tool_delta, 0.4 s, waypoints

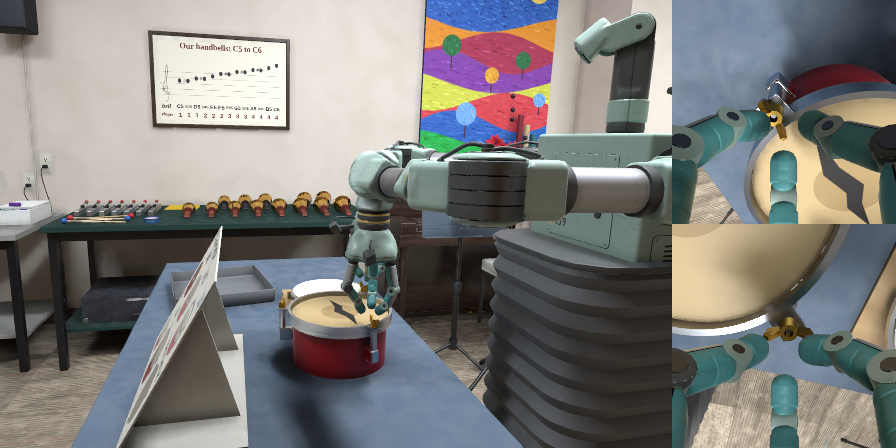R 80 307 1050, 0 100 0, 3 0 100, 22, tips 0 -19 146, 16 10 146, -16 10 146. L 72 307 839, 0 100 0, -93 0 -37, 21, tips 0 19 146, 16 -9 147, -16 -10 147. Base. Camera 462, 0 18 98, 100 -2 0

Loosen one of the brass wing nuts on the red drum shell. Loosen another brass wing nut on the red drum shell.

R502500500500500631499t500500500i500500500m500500500 L500498500500499631501t500500501i500500500m500500500 B500500500
